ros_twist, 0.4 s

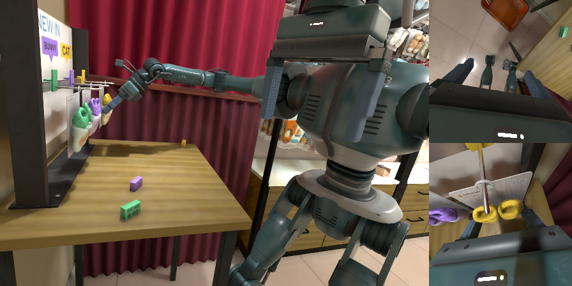R 490 -592 167, 65 -23 -72, -34 -94 -1, 79. L 417 81 274, 0 0 -100, 0 -100 0, 110. Base. Camera 688 231 304, -62 -74 -26, -78 61 14

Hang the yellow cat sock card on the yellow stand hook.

right_twist: {linear: {x: 0.039, y: -0.014, z: -0.012}, angular: {x: 0.00, y: 0.00, z: 0.00}}
right_gripper: {position: 0.070}
left_twist: {linear: {x: 0.000, y: 0.000, z: 0.000}, angular: {x: 0.00, y: 0.00, z: 0.00}}
left_gripper: {position: 0.110}
cmd_vel: {linear: {x: 0.000, y: 0.000}, angular: {z: 0.000}}
